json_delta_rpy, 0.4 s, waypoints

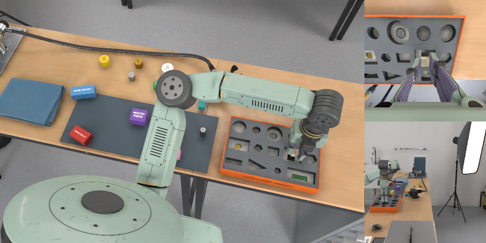R 532 -369 76, 0 0 -100, -1 -100 0, 19. Camera 88 -147 1000, 45 12 -89, 22 -98 -2

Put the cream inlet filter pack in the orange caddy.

{"arm": {"position": {"x": 0.5, "y": 1.2, "z": -6.0}, "rotation": {"roll": 0.0, "pitch": 0.0, "yaw": -0.5}, "grip": 0.11}}
